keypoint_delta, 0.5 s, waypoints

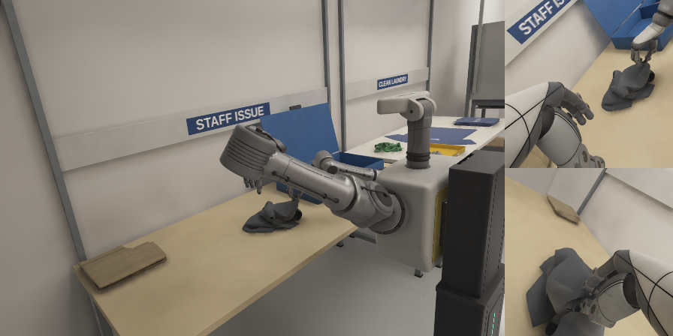R 149 627 1485, -20 98 1, -98 -20 7, 0, tips 19 49 131, 26 62 135, 6 61 135, -12 57 131. L -28 426 1155, 0 100 0, 28 0 -96, 58, tips 12 -14 134, 25 -88 135, 7 -88 135, -12 -89 131. Base. Camera 1549, -3 29 96, 99 11 0

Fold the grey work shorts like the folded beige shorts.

R500492500496499501496499501t502519491i496484493m500492497r500499500 L499499499499501497497500505t500501500i500499500m500499500r500499500 B500500500
